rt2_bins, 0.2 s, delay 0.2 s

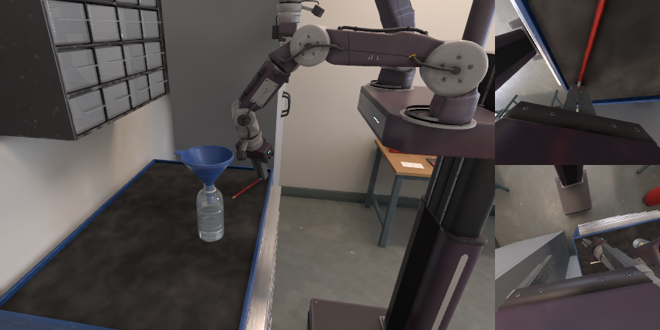R 404 -52 1302, 0 0 -100, 0 100 0, 110. L 458 -22 977, -20 -38 -91, 89 -46 0, 7. Camera 372 878 1435, 14 -90 -42, -99 -16 1

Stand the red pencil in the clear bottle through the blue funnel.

0 128 128 128 128 128 128 0 131 133 157 120 131 135 239
